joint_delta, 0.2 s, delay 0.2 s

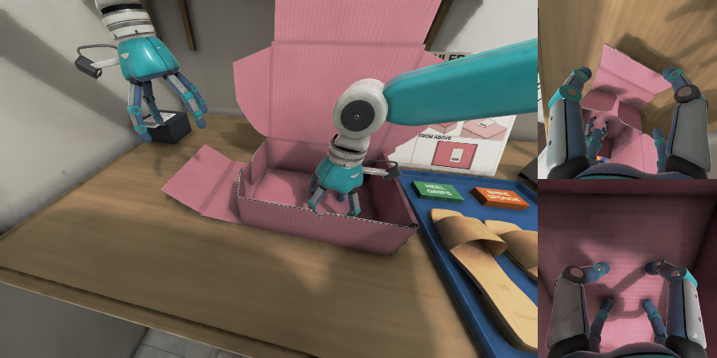R joints 70 21 -89 77 75 -68 -62, 441 -61 15, 0 0 -100, -70 72 0, 68, tips 0 -40 123, 39 0 123, 0 41 123, -40 0 123. L joints 106 60 -126 102 120 -44 -69, 453 260 178, -1 -18 -98, 32 93 -17, 120, tips 0 67 123, 67 0 124, 0 -67 124, -67 0 123. Torso joints 481. Base. Head 12 41. Camera 157 17 322, 74 15 -66, 20 -98 0

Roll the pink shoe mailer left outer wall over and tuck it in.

R489489493482494510496504t500500500i499500502m500503502r489500502 L381570547404494467114476t500494502i490500502m500511502r511500502 T498 B500500500
